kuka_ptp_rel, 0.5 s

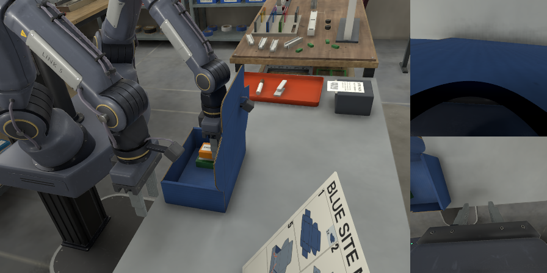R joints -24 21 -40 114 -9 45 -7, 391 -293 142, 0 0 -100, 0 -100 0, 44. L joints -45 56 -28 96 8 41 20, 452 6 59, 0 0 -100, 0 -100 0, 45. Torso joints 433. Base. Camera 689 -698 618, -30 77 -57, 95 30 -9

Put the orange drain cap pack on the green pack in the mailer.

L: PTP_REL {A1 0.46, A2 1.12, A3 0.34, A4 0.04, A5 0.16, A6 -1.31, A7 -0.08}
L: GRIP(59.0)
